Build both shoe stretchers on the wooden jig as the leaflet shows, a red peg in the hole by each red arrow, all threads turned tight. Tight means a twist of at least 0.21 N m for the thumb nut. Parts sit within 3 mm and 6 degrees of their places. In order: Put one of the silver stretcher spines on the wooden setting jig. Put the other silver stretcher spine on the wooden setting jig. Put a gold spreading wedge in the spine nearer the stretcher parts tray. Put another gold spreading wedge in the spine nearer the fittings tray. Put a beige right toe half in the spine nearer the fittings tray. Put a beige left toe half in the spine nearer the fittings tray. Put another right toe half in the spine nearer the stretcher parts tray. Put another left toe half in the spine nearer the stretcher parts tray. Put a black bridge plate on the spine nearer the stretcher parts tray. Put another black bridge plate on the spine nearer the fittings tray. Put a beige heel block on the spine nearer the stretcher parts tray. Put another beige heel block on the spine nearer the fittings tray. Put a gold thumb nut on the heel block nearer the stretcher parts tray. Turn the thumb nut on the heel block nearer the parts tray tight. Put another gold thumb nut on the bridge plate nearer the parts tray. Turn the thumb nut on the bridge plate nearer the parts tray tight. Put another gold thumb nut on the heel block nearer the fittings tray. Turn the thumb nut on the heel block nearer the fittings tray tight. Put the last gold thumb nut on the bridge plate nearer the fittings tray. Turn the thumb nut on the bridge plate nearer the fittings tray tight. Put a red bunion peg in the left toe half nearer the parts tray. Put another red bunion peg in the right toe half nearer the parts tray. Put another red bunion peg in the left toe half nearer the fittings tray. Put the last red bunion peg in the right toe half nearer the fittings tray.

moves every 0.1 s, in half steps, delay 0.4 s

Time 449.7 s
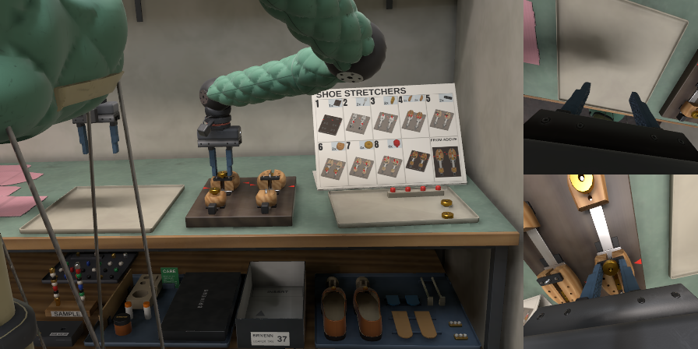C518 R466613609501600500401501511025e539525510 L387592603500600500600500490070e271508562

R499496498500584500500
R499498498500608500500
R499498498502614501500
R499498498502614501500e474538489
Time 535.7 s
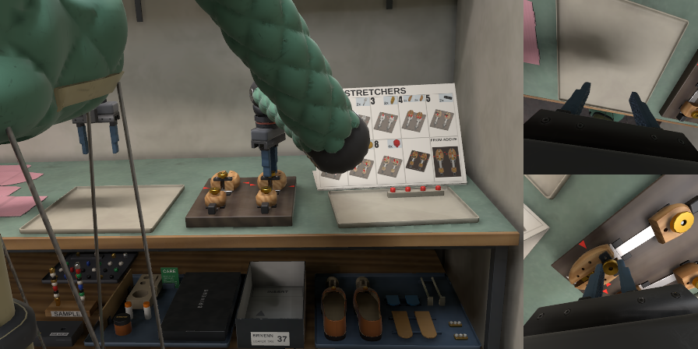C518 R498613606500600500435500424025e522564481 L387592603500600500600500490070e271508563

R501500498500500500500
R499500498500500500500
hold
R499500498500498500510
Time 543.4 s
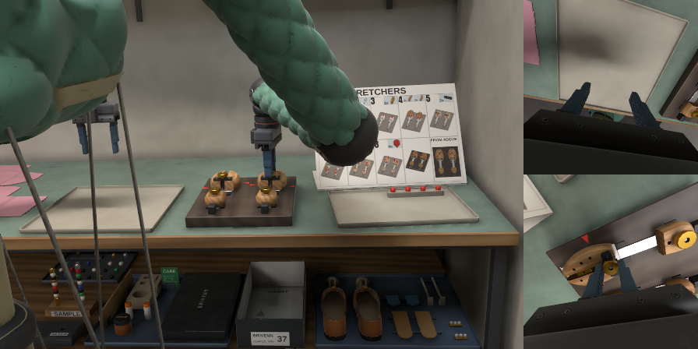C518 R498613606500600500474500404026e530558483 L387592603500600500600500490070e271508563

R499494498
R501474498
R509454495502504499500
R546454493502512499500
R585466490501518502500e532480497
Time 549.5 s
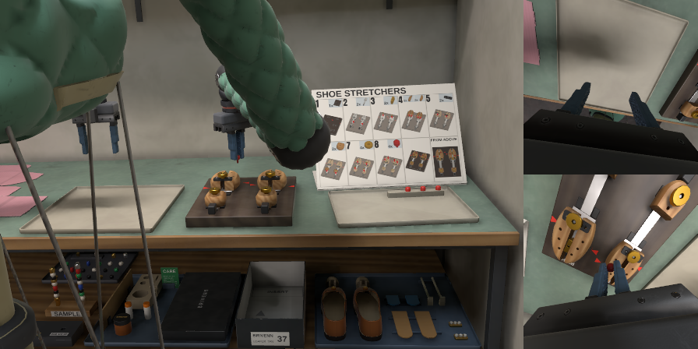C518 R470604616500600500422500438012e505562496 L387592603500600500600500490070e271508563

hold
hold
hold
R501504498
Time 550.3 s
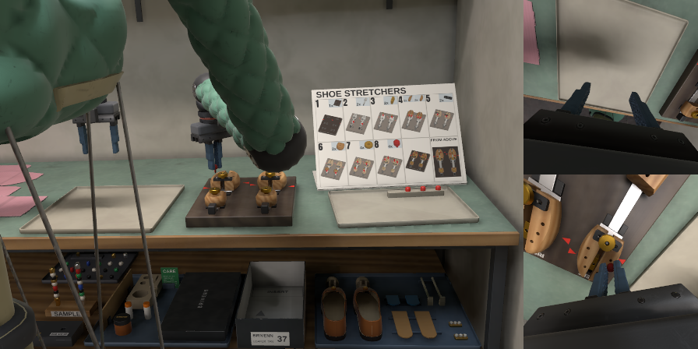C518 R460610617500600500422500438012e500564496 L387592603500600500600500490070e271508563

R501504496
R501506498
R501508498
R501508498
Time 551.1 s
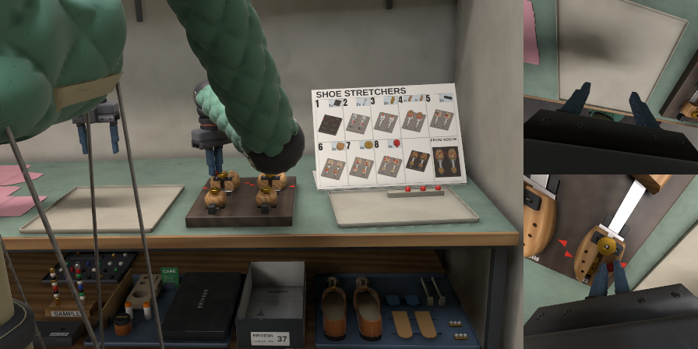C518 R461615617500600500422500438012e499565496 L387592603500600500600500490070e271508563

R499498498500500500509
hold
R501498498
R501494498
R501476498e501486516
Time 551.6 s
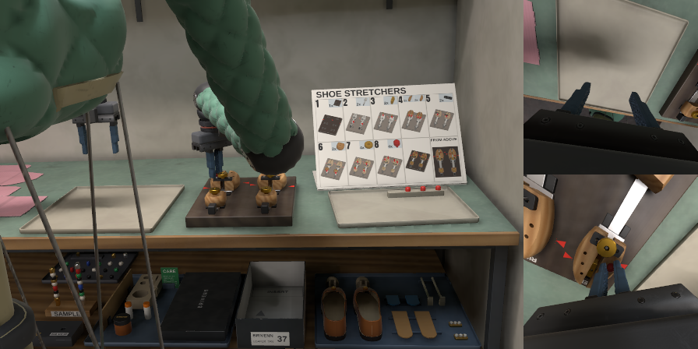C518 R460616617500600500422500438012e499565496 L387592603500600500600500490070e271508563

R505456496e508484519
R533444492
R563448488
R590462486
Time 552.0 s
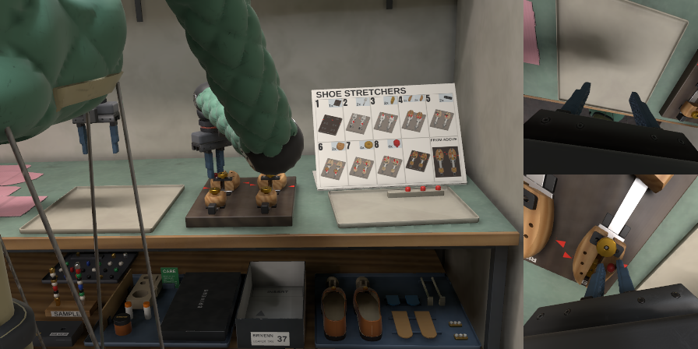C518 R460616617500600500422500438021e500564496 L387592603500600500600500490070e271508563

R597484484e552484491
R603494482
R608496483500500500504
R603498482
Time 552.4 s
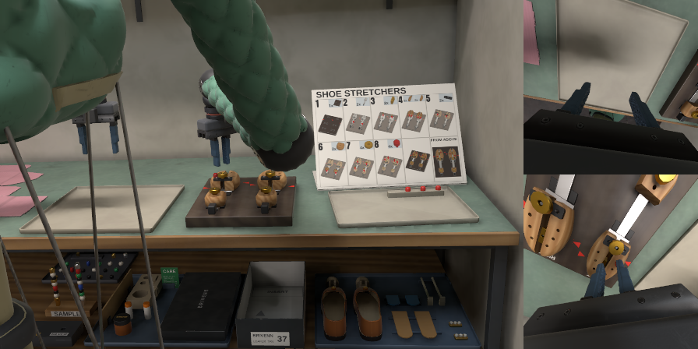C518 R470605616500600500422500438021e508563494 L387592603500600500600500490070e271508563

R603496482500498500505e547480490
R604496484e550478492
R606496484e543478492
R605498482e540480493
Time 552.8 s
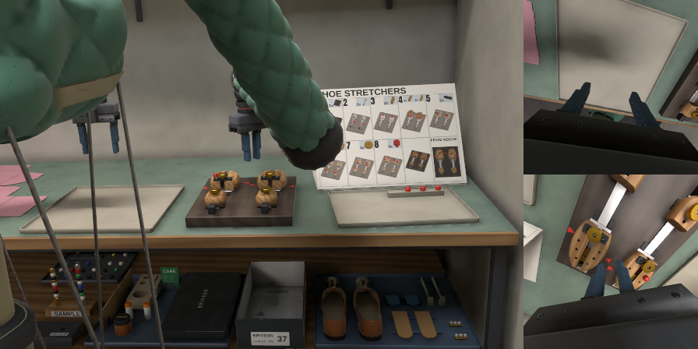C518 R492604613500600500422500438025e520561488 L388592603500600500600500490070e271508563

R604496484500500500503e538478495
R602496485e536478496
R604496484e534476496
R605498482e535474498
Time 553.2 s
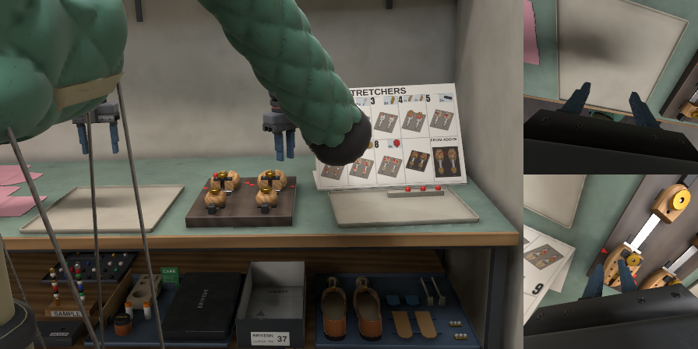C518 R515604610500600500422500437026e531557483 L387592603500600500600500490070e271508562

R601498483
R603496482
R601496483
R601500483
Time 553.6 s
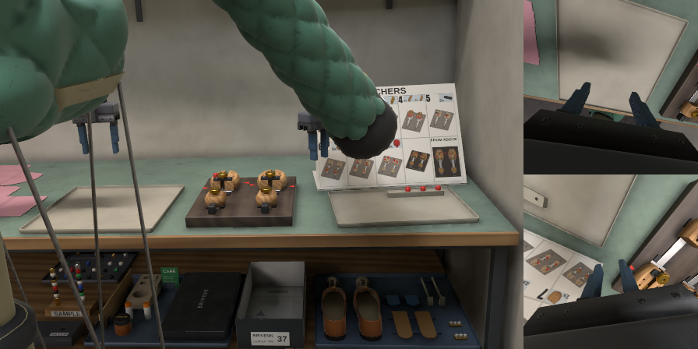C518 R538604607500600500422500437029e541553479 L387592603500600500600500490070e271508562

R604504484e527468513
R601512483e523468516
R601522483e514472521
R587540485e500478529
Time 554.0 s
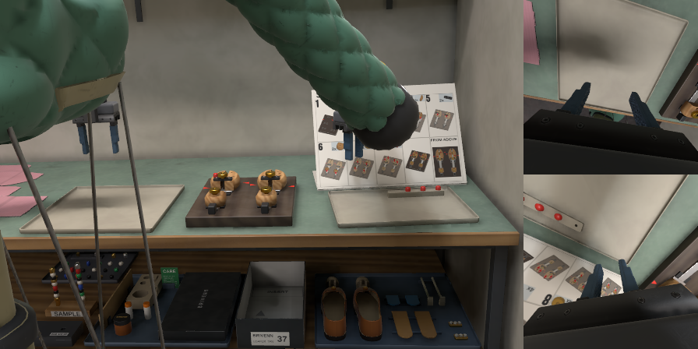C518 R560604603500600500422499437029e548549476 L387592603500600500600500490070e271508562

R573556487e491484534
R541554492e483490536
R517540495
R503520497
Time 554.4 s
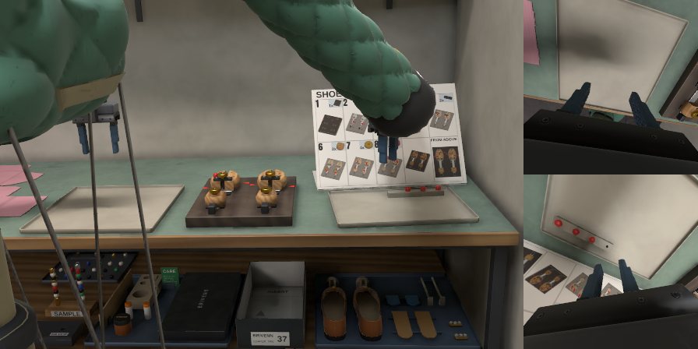C518 R581608601499600500422499437029e552543477 L387592603500600500600500490070e271508562

hold
hold
hold
R499516498
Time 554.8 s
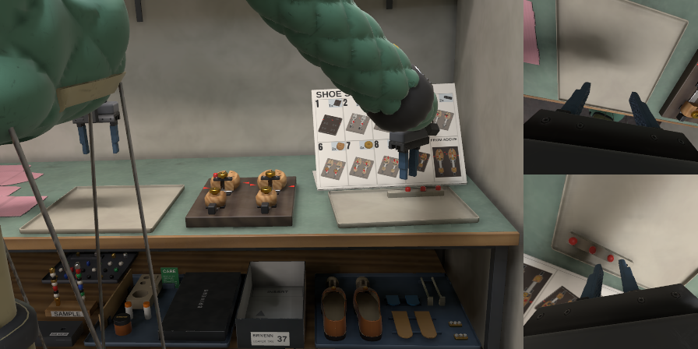C518 R590619599500600500422499437029e551543479 L388592603500600500600500490070e271508562

R499534498
R499534498
R501522498
R499510496
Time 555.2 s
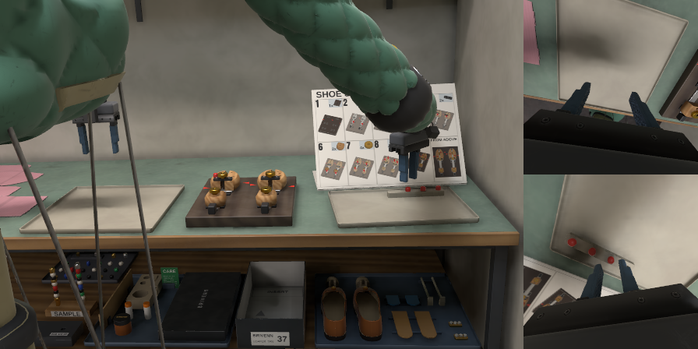C518 R590620599500600500422500437029e550544480 L387592603500600500600500490070e271508562

hold
hold
R501496498502500499471
hold
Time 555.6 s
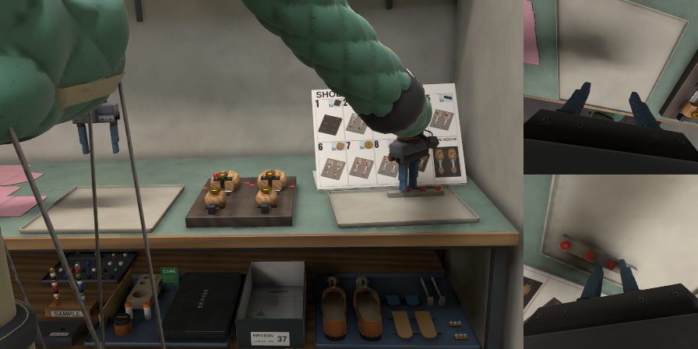C518 R589627599500600500422500437029e548544481 L387592603500600500600500490070e271508562

R501498498500500500500
hold
R501496496
R499484496
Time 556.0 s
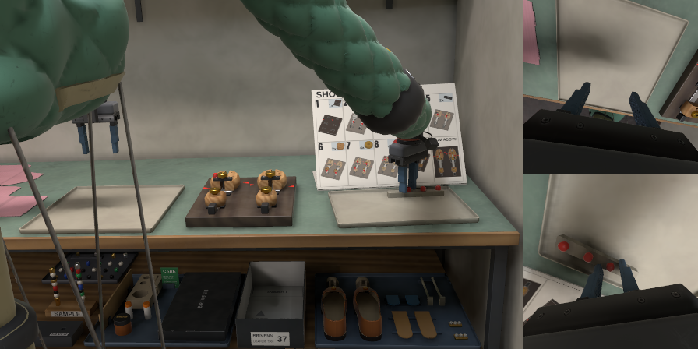C518 R589627599500600500422500437019e548545481 L387592603500600500600500490070e271508562

R499468496
R498444499
R489424499
R462416505e509486508
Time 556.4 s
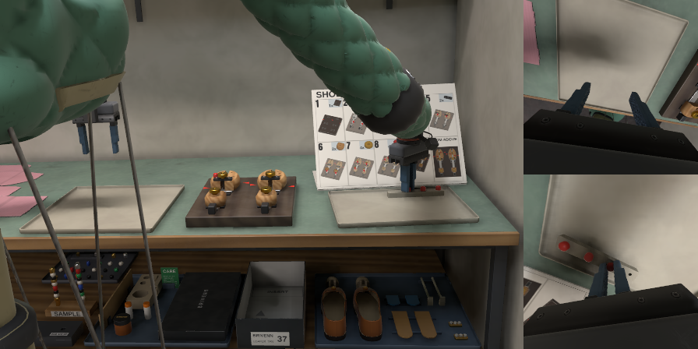C518 R589627599500600500422500437012e549545481 L387592603500600500600500490070e271508562

R432426511
R413446517
R398466521
R390480524
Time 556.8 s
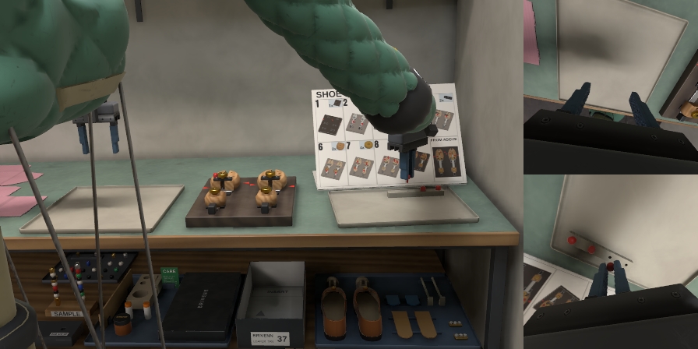C518 R587614600500600500422501437012e552544477 L387592603500600500600500490070e270508562

R390490524e460514535
R392494521e461512536
R390496522e453514539
R392498521e449514540
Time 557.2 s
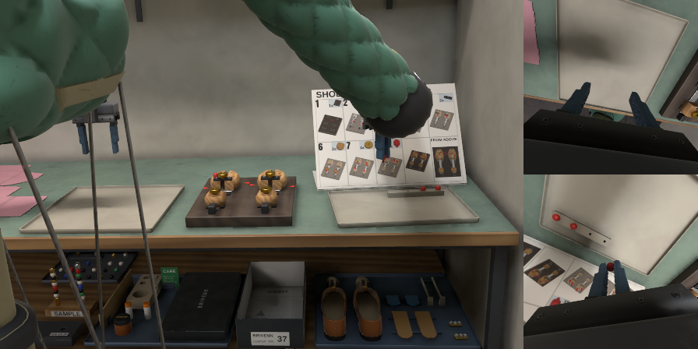C518 R567604604500600500422500437012e548547478 L387592603500600500600500490070e271508562

R392498521e448514542
R392498521e446512543
R390498522e442510544
R394498521e442508544
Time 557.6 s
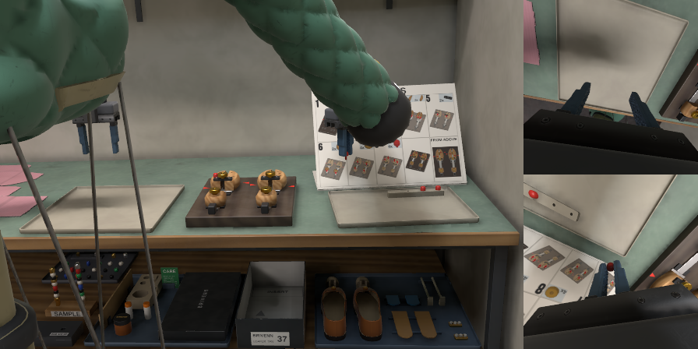C518 R543603610500600500422500437012e540551483 L387592603500600500600500490070e271508562

R390498522e439506547
R392496521e439504547
R394496522e437502548
R390498522e433500549
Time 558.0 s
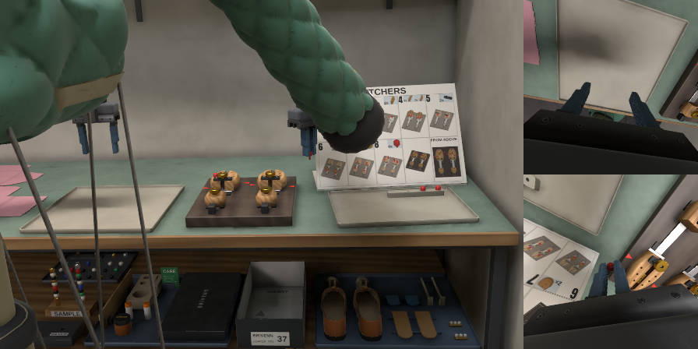C518 R520603615500600500422500437012e529555489 L387592603500600500600500490070e271508562

R394498521e432498547
R395506520e430496545
R401518518
R433526513
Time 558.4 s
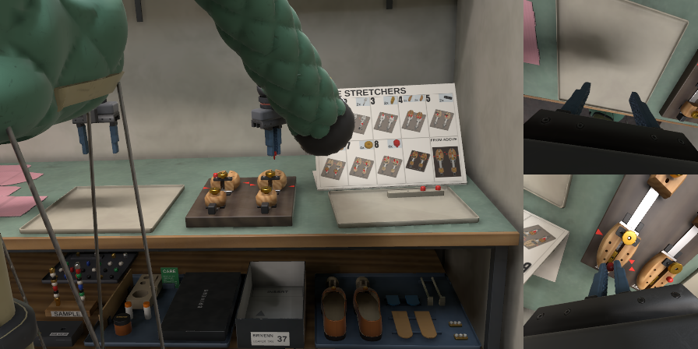C518 R495603621500600500422500437012e517557496 L387592603500600500600500490070e271508562

R464530506
R489518499
R499504496
hold
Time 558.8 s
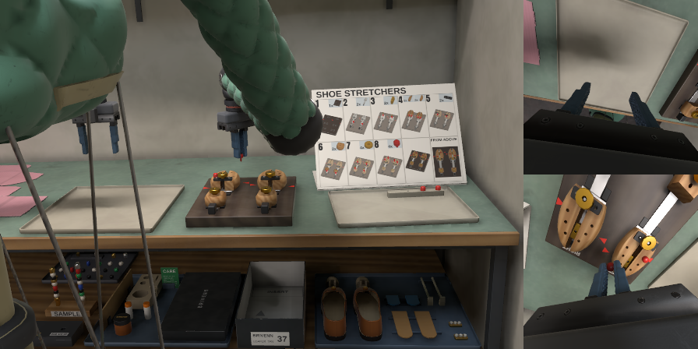C518 R474606626500600500422500437012e504557502 L387592603500600500600500490070e271508563

hold
R501504498
R502510499
R501510498
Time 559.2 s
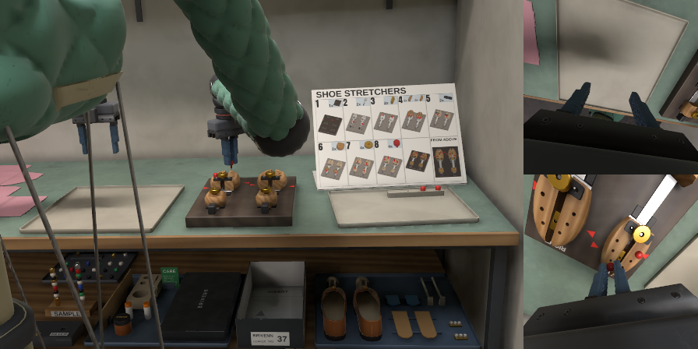C518 R471610626500600500422500437012e503558502 L388592603500600500600500490070e271508563

R501508498
R501508498
R501506498
R501506496
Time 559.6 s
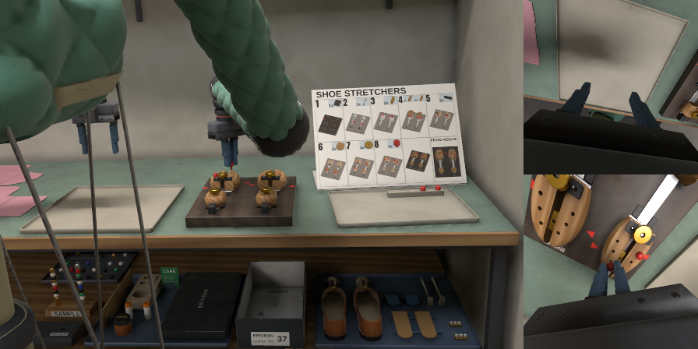C518 R471612626500600500422500437012e502558503 L387592603500600500600500491070e271508563

R499506498
R499508498
R501506498
hold
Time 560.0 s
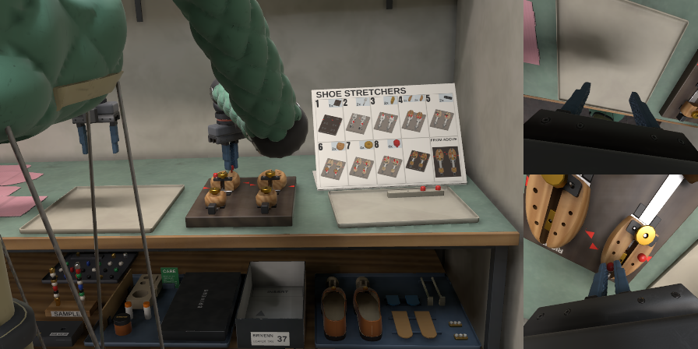C518 R471614626500600500422500437012e501559502 L387592603500600500600500490070e271508563

R501500498
hold
hold
R501500498500500500510
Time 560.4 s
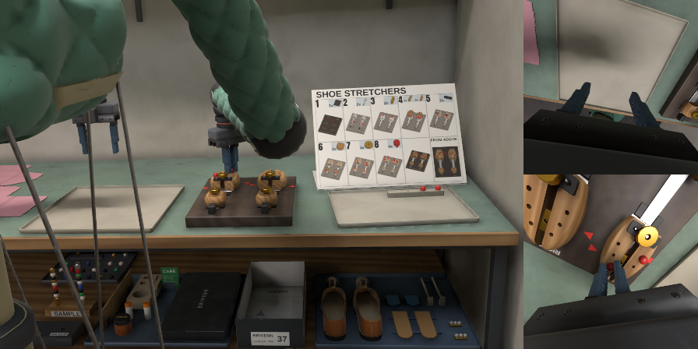C518 R471616626500600500422500437012e501559502 L387592603500600500600500490070e271508563

R501500498500500500508
hold
hold
R501486496
R501466496e503486516
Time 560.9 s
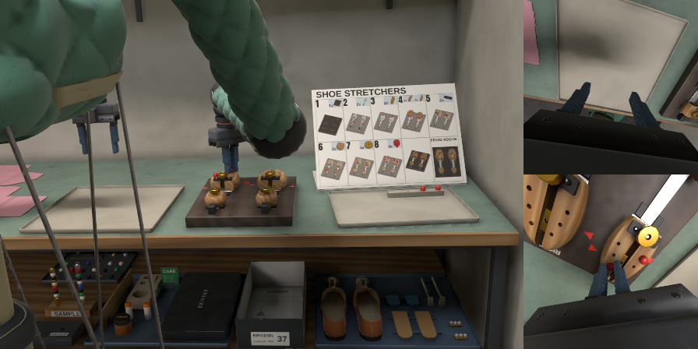C518 R471616626500600500422500437023e501559502 L387592603500600500600500490070e271508563

R517448495e517482514
R549442488e531482506
R578454481e543486496
R593474477e547488490
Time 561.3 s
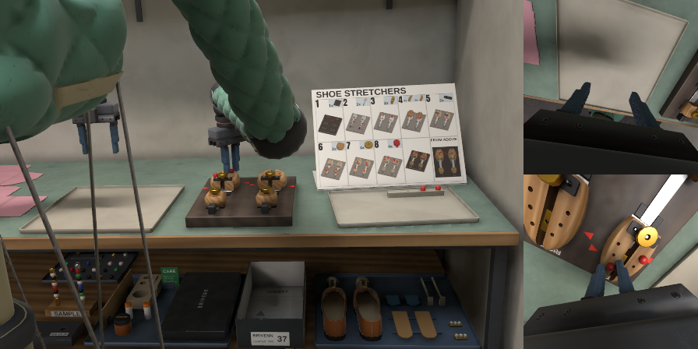C518 R471613626500600500422500437020e502558502 L387592603500600500600500490070e271508563

R603490476500500500503e548488486
R605496476e547486484
R602498477e544486487
R603498476e544486487
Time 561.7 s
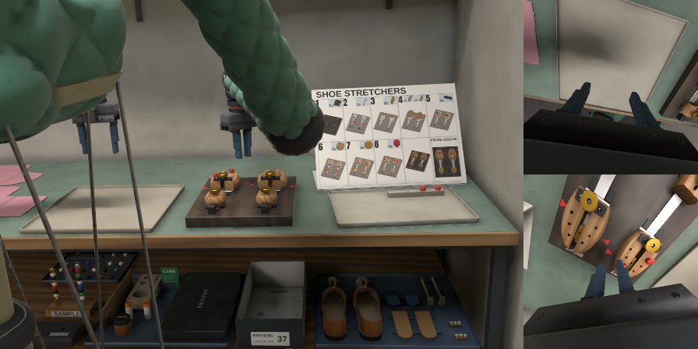C518 R485604623500600500422500437020e512557499 L387592603500600500600500490070e271508563

R602498477500500500503e540484488
R605498476e540482488
R605496476e541482490
R603496474e537482491
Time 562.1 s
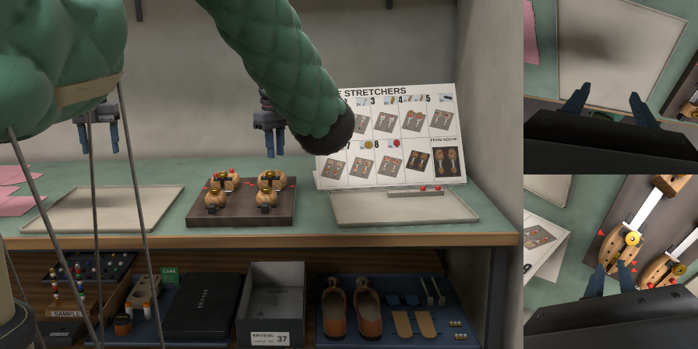C518 R508604619500600500423500437023e524555492 L387592603500600500600500490070e271508562

R605496476e535478492
R602496477e532476497
R603498476500500500503e532476497
R601498475e531476499
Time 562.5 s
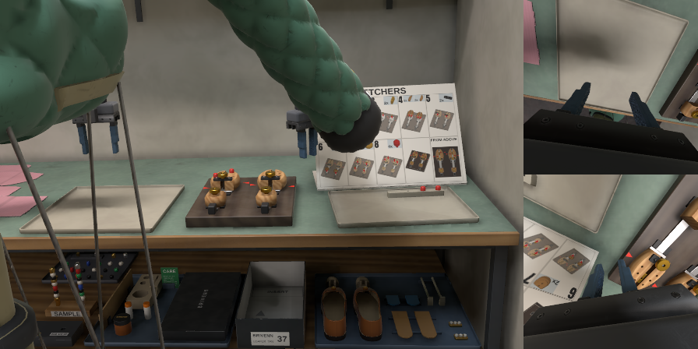C518 R531604614500600500423500437026e535553486 L387592603500600500600500490070e271508562

R605496476e530474502
R603496476e526472505
R602498477e524472510
R603500476e522470512
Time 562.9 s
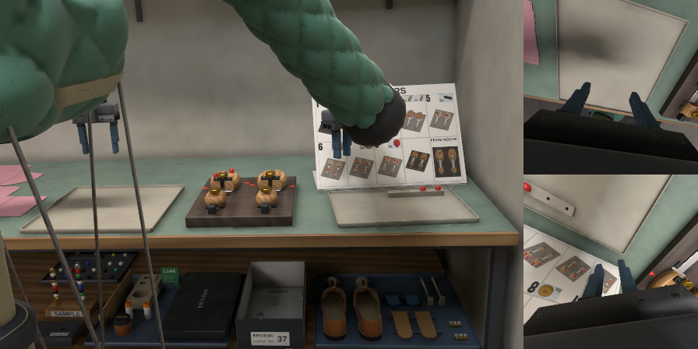C518 R553604609500600500423500437030e544549481 L387592603500600500600500490070e271508562

R601508475e517472516
R599514475e512472521
R591530478e505474530
R580550481e495478539
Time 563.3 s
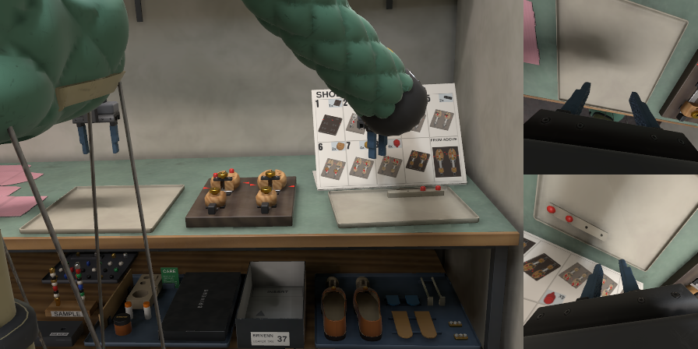C518 R576605604500600500423500437029e551544479 L387592603500600500600500490070e271508562

R556556486
R529548492
R509530495
R501514496
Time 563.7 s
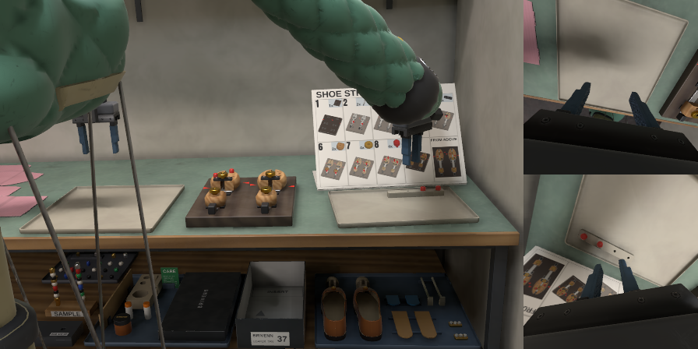C518 R595612600500600500423500437029e554539481 L387592603500600500600500490070e271508562

hold
hold
hold
R498516499
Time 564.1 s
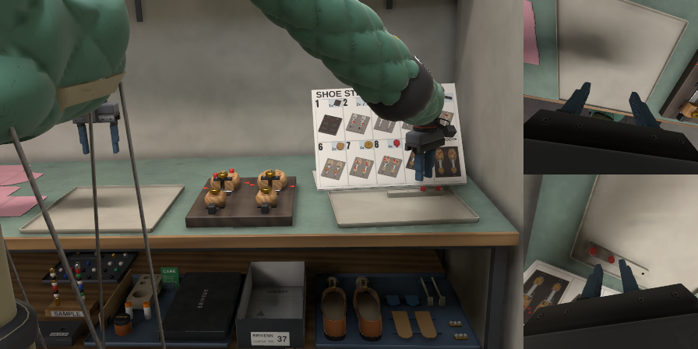C518 R600620599500600500423500437029e552539483 L388592603500600500600500490070e271508562

R498532499
R497532497
R501522496
R501510496
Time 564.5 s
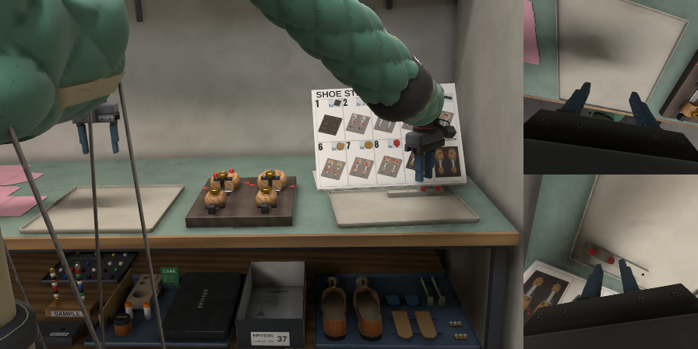C518 R600621599500600500423500437029e552540483 L387592603500600500600500490070e271508562

R499500496
hold
R499496496500500500470
hold
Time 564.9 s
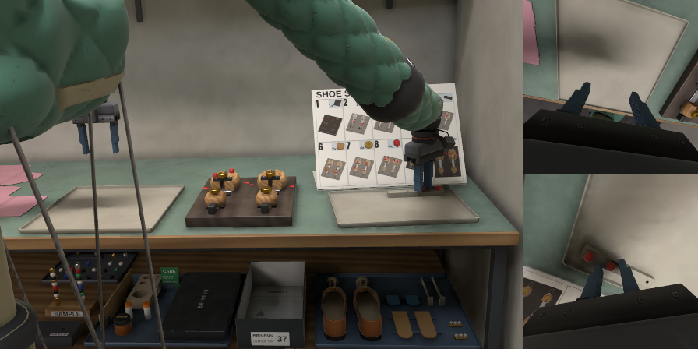C518 R599627599500600500423500437029e550540485 L387592603500600500600500490070e271508562

hold
hold
hold
hold
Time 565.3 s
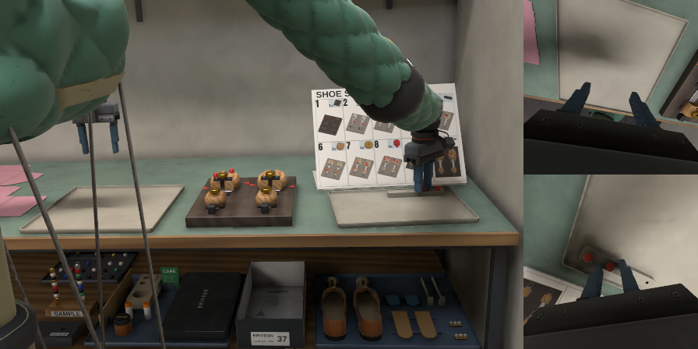C518 R599627599500600500423500437024e550540485 L387592603500600500600500490070e271508562

R501490496
R501478496
R499458498
R495434497
R477420500e513486500
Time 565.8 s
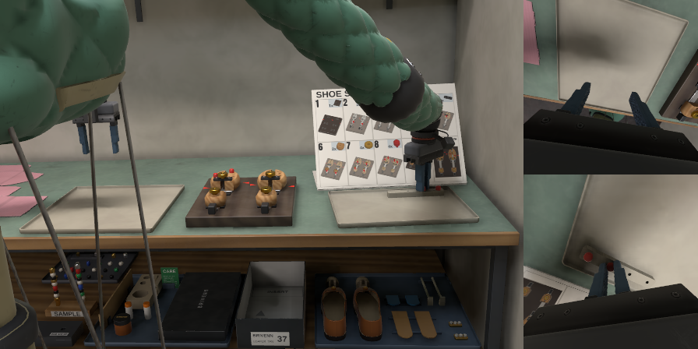C518 R599626599500600500423500437012e550540485 L387592603500600500600500490070e271508562

R450418506e506492500
R425432514e492502509
R407454517e480512516
R393474519e471516521
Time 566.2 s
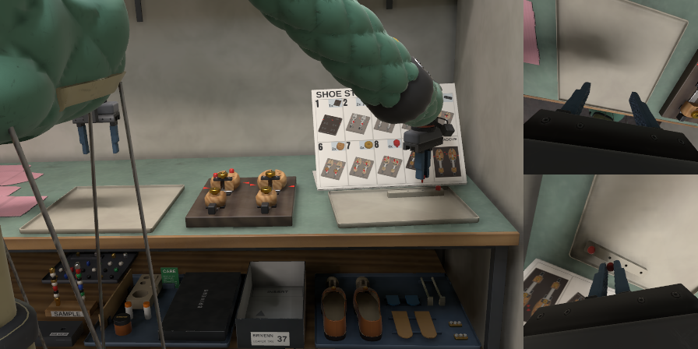C518 R597614599501600500423501437012e554540480 L388592603500600500600500490070e270508562

R391486519
R393492519
R394496516
R394498516e459516531
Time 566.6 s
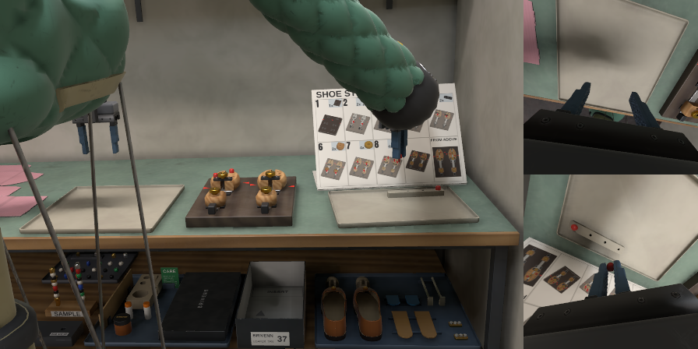C518 R577604603501600500423501437012e552543478 L387592603500600500600500490070e271508562

R392496517
R394496516
R395498518
R393498519e449512540
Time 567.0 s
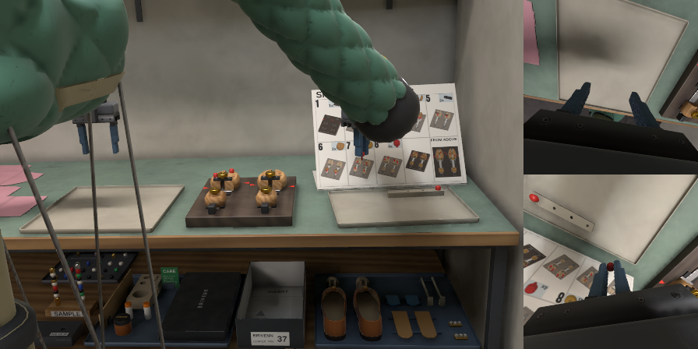C518 R554603608500600500423500437012e545549480 L387592603500600500600500490070e271508562

R390498517e449510540
R390498517e445510541
R390498517e441508542
R397504518e441506542
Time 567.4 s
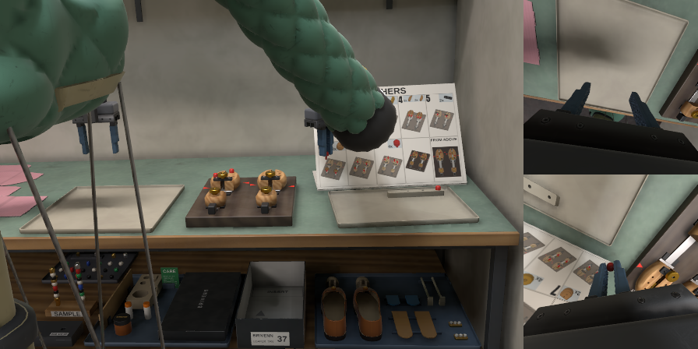C518 R530603612500600500423500437012e535553485 L387592603500600500600500490070e271508562

R397514518e437508541
R418522511e444506535
R450528506e459504524
R480524502e474500518
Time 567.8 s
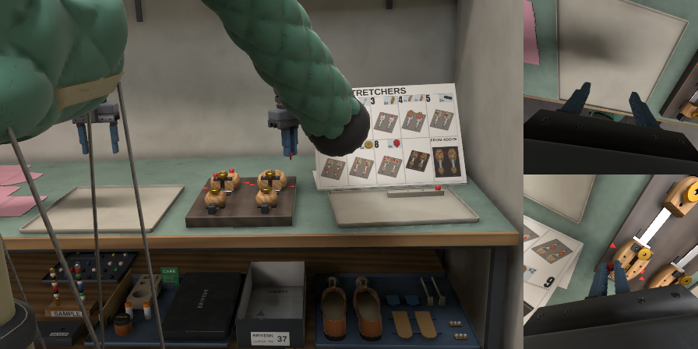C518 R507603617500600500423500437012e525556491 L387592603500600500600500490070e271508562

R495514497e486498515
hold
hold
hold
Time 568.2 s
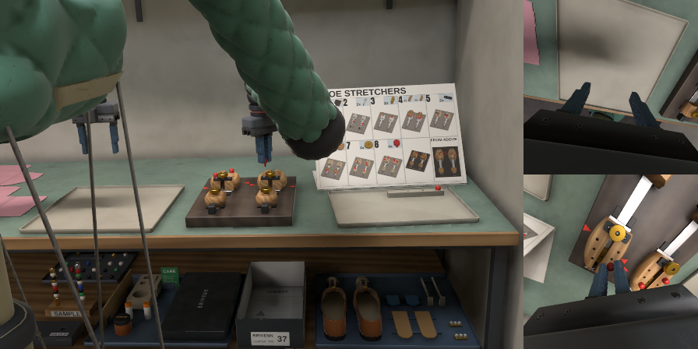C518 R494610619500600500423500437012e517558494 L387592603500600500600500490070e271508563

R499496498
R499498498
R501504498
R503510497
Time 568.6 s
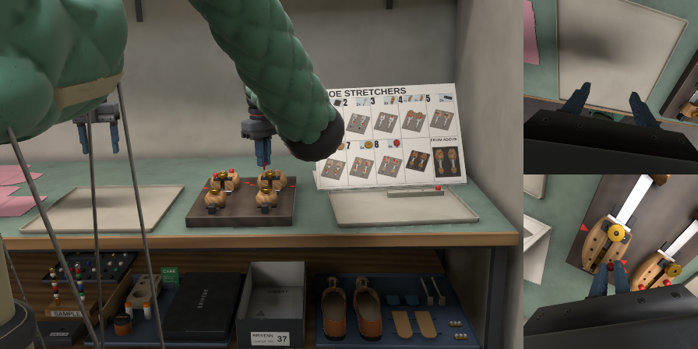C518 R494610619500600500423500437012e517559494 L387592603500600500600500490070e271508563

R503510497
R501506498
R501506498
R499506498
